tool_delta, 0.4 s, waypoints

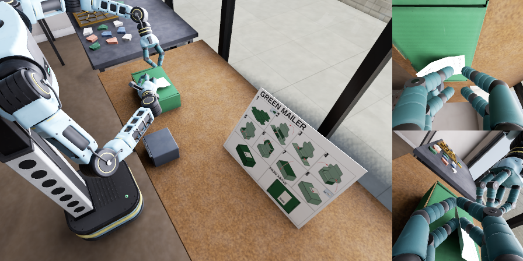R -241 714 850, -27 18 95, 62 -71 32, 0, tips 18 -8 131, 19 5 131, -19 8 131, -19 -5 129. L -194 691 943, 29 82 -50, 89 -4 46, 10, tips 18 13 131, 19 -13 131, -19 -13 131, -19 13 131. Base. Camera 1629, 0 79 61, 100 1 0

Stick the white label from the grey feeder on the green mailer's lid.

R499500499500500501500t500503499i500494497m500496498r500504498 L472495563500500500501t500500500i500500500m500500500r500500500 B500500500
